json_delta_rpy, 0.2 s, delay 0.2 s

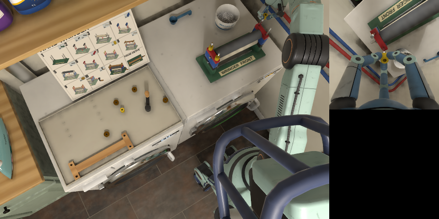R 503 -377 223, -1 4 -100, 89 45 1, 13, tips 0 -14 146, 13 7 146, -13 7 146. Base. Camera 125 349 1125, 25 -15 -96, -51 -86 0

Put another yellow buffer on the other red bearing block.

{"arm": {"position": {"x": 1.4, "y": -0.9, "z": -2.7}, "grip": 0.00}}
